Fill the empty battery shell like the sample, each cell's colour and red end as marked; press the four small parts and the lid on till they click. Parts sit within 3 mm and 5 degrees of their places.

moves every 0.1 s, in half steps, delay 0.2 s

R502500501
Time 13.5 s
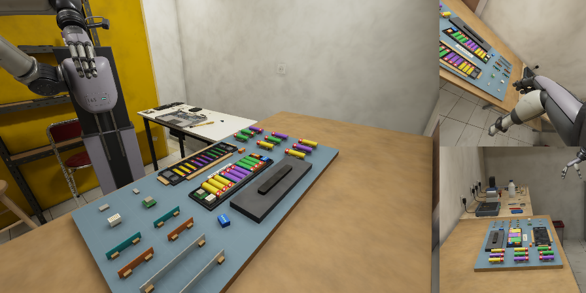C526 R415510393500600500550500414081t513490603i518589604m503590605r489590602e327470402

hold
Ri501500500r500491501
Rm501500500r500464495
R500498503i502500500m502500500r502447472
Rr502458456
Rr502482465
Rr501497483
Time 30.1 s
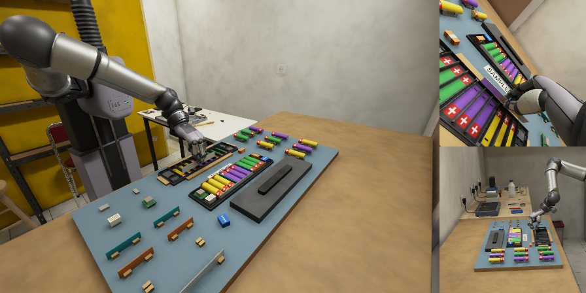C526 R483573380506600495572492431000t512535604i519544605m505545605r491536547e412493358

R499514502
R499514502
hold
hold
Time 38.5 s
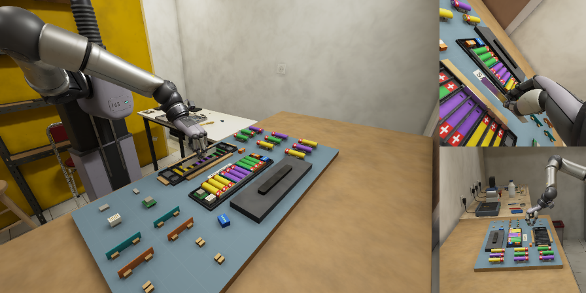C526 R485567376507600494573491432000t513534604i520544605m505545605r492536547e409489357

R490520611e560510557
R491522579
R496522545
R498520522
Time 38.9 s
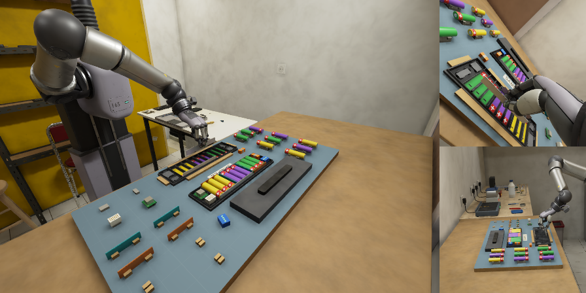C526 R483569400506600494573491432000t513534604i520544605m505545605r492536547e421489368

hold
R499508504
hold
hold
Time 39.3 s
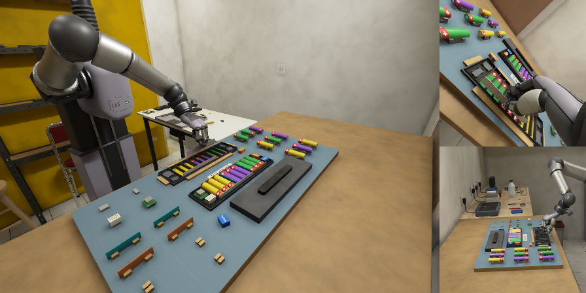C526 R483573405506600494573492432000t513534604i520544605m505545605r492536547e424491371

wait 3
R500500500
hold
hold
R498500499501502498500
R497500498502504497500
R497506498
R496510499
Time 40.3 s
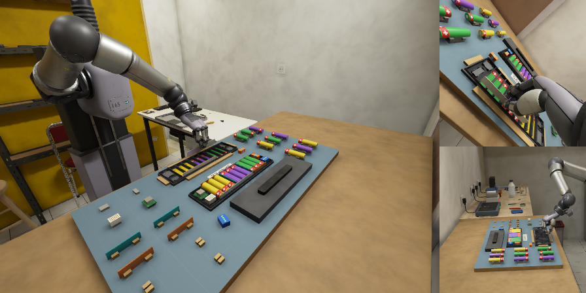C526 R483573405506600495573492432000t513534604i520544605m505545605r492536547e425491371

R497514500
R499514502
hold
hold
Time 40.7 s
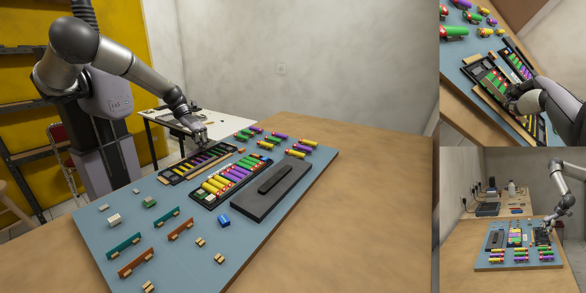C526 R482574405508600495572491431000t513534604i520544605m505545605r492536547e425492371

hold
hold
R499490502
R499482502
